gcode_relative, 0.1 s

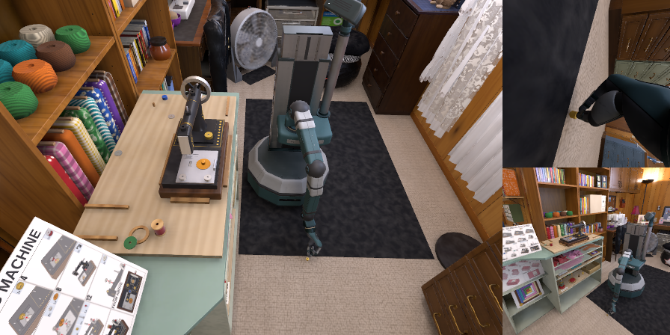R 605 104 35, 59 -39 -71, 56 83 1, 0, tips 15 39 124, 17 51 125, 7 43 69. Base. Camera 1306 -270 1606, -66 1 -75, -1 100 2

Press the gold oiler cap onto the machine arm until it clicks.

G91 G1 X1.6 Y-1.8 Z-0.7 A0.0 B0.0 C-0.4 S0.0
